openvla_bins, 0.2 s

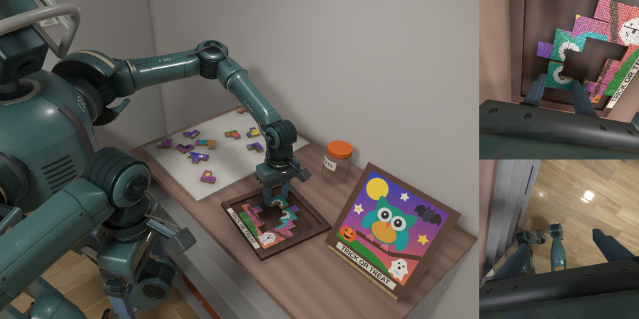R -148 186 585, -1 79 61, -20 60 -77, 110. L 100 104 1042, 0 79 61, -88 29 -38, 44. Base. Camera 756, 1 -79 -61

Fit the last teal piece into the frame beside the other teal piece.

128 128 128 128 128 128 255 128 132 131 128 128 128 95 128 128 128
